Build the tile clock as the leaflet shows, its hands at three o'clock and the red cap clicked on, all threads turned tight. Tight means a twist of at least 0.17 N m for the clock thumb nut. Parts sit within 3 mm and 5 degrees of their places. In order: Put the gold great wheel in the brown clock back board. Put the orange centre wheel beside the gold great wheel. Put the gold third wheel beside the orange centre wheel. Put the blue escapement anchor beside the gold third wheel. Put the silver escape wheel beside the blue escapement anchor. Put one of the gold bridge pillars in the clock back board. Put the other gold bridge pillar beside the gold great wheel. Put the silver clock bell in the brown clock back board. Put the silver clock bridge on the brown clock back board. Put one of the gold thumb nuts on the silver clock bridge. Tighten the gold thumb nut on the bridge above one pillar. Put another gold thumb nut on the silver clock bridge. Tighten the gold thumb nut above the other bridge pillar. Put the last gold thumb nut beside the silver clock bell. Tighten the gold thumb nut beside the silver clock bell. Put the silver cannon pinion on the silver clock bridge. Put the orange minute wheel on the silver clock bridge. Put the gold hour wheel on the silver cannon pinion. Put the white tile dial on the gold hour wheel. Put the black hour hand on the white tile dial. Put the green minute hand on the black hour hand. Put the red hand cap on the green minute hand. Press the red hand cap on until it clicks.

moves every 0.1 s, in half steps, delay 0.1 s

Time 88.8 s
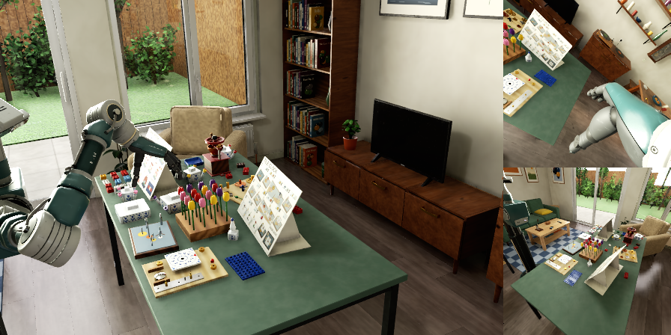C522 R428620532500600500588500547096t515488623i521606624m504606625r487607622l472604602e388619457

B522575500
B523576500
B523576499
B523575499
B523575499
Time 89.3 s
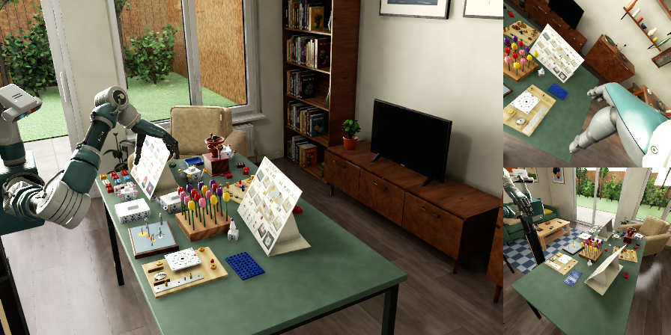C522 R420619572500600500588500547096t515488623i521606624m504606625r487607622l472604602e380619497

B523574500
B522573500
B521572500
B521571499
B521569499
